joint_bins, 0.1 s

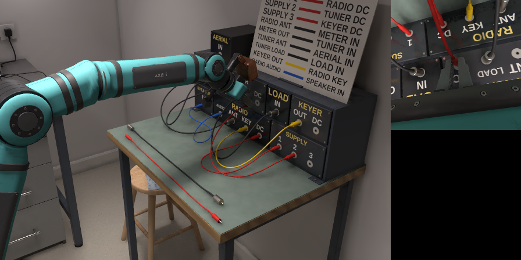R joints 3 19 78 -9 37 13, 1007 -66 162, 72 -13 -68, 18 98 0, 10. Camera 15 -841 688, 62 64 -45, 72 -70 -1

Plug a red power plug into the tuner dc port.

128 128 128 128 128 128 0
